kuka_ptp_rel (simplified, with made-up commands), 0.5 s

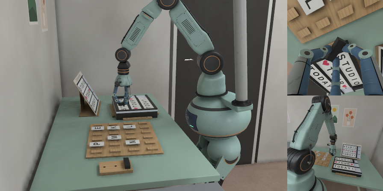R joints 15 24 116 4 33 40, 409 -114 119, 1 0 -100, 52 -85 0, 28, tips 0 -17 147, 19 15 149, -20 14 149. Torso joints 290. Base. Camera 612 1329 541, -20 -94 -26, -98 21 0

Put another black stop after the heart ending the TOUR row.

PTP_REL {A1 15.17, A2 1.93, A3 -2.48, A4 3.32, A5 1.29, A6 -4.90}
GRIP(12.7)
